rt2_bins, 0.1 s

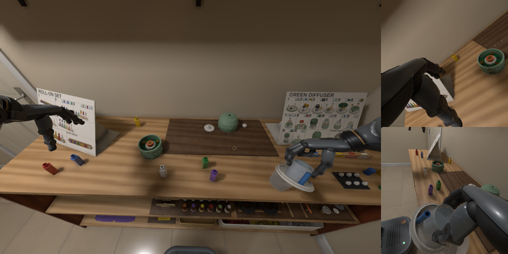R 379 -373 196, -36 29 -89, 64 77 -1, 54, tips 17 10 124, 27 81 125, 6 81 125, -14 43 57. L 427 428 292, 0 1 -100, -100 0 0, 96, tips 17 13 122, 29 -106 123, 6 -107 125, -18 -107 121. Base. Head 2 43. Camera 133 2 604, 73 2 -68, 3 -100 0

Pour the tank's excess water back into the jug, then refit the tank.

0 128 128 129 131 132 128 150 128 128 128 128 128 128 128 128 128 128 128 128 128 128 128 128 128 128 0 128 128 128 128 128 128 128 128 128 128 128 128 128 128 128 128 128
